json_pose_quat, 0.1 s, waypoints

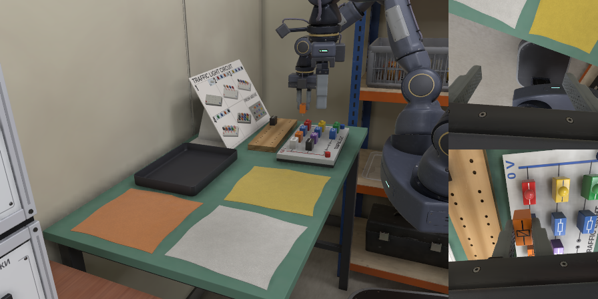R 417 -394 130, 1 0 -100, -98 20 0, 21. L 369 210 323, 0 0 -100, 0 -100 0, 110. Base. Camera 390 1112 550, 21 -91 -37, -98 -20 -4
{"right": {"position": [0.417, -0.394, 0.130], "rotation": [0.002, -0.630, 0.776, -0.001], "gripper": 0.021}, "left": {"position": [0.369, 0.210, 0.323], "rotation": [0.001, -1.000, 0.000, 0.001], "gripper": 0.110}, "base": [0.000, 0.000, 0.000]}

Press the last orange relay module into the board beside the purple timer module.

{"right": {"position": [0.384, -0.345, 0.130], "rotation": [-0.001, -0.628, 0.778, -0.001], "gripper": 0.000}, "left": {"rotation": [0.000, -1.000, 0.000, 0.001]}}
